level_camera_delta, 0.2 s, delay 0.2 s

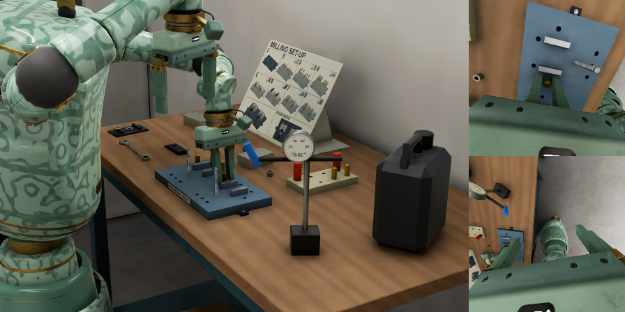R -86 382 1298, -1 100 0, -63 0 -77, 110. L -27 675 1658, 7 99 -14, -87 0 -49, 20. Base. Camera 716, 0 35 94, 100 1 0

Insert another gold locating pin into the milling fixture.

R500500500 L500494500500500500507 B500500500
